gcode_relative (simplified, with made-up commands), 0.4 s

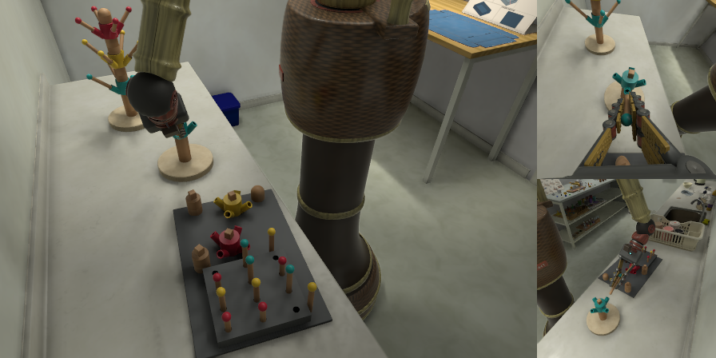R 507 188 188, 2 -70 -72, -97 -19 17, 11. Base. Camera 385 1003 697, -11 -75 -65, -99 15 -1

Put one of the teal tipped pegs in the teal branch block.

G91 G1 X2.3 Y-15.7 Z-4.3 A0.4 B0.0 C-0.5 S0.0
